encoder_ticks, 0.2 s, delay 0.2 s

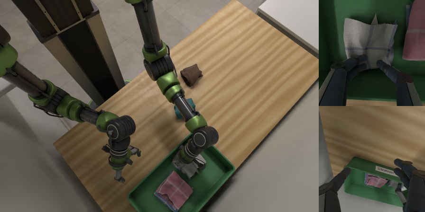R joints -28 -6 119 -48 -95 -99, 467 -129 915, 27 -1 -96, -46 87 -14, 100, tips 0 -58 146, 12 58 146, -12 58 146. L joints -7 16 81 39 -86 104, 574 89 825, 2 0 -100, 10 -100 0, 21, tips 0 19 146, 12 -18 147, -12 -18 146. Torso joints 651. Base. Camera 561 -53 1750, -26 20 -94, 60 80 1
1728,1985,3407,1501,963,925,100,0,-58,146,12,58,146,-12,58,146,1965,2233,2969,2488,1064,3230,21,0,19,146,12,-18,147,-12,-18,146,651,0,0,2048

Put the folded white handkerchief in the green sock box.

1728,1985,3406,1501,963,925,100,0,-59,146,12,58,146,-12,59,147,1972,2279,2961,2477,1002,3206,21,0,19,146,12,-19,147,-12,-18,146,651,0,0,2048
